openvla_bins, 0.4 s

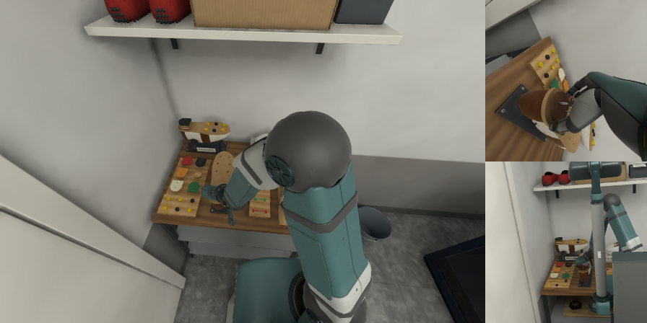R -107 128 767, 13 12 98, -97 -17 15, 39, tips 15 8 124, 15 81 125, 6 45 62. Base. Head 5 50. Camera 813, 0 -64 -77

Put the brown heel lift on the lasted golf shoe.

128 128 129 129 128 128 131 128 123 128 128 136 128 128 127 133 128 128 128 128 128
